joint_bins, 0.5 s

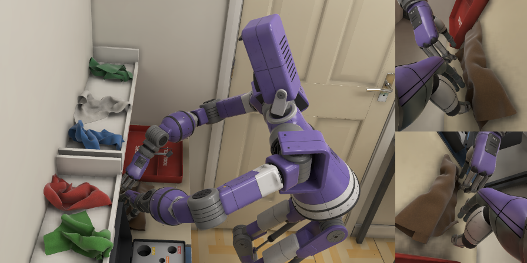R joints 76 32 -58 88 52 -47 -39, 606 -72 46, 45 -12 -88, 26 97 0, 38, tips 15 21 124, 21 73 125, 4 74 125, -12 74 121. L joints 112 35 -121 88 23 -9 27, 602 71 30, 50 3 -86, -22 97 -9, 31, tips 15 -24 124, 21 -70 125, 4 -70 125, -13 -70 122. Torso joints 376. Base. Camera 472 1266 1305, -7 -80 -59, -100 1 9

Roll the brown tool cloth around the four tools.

126 125 126 121 130 134 121 101 128 128 128 128 128 128 128 128 128 128 128 128 117 130 137 123 122 132 127 82 128 128 128 128 128 128 128 128 128 128 128 128 128 128 128 128
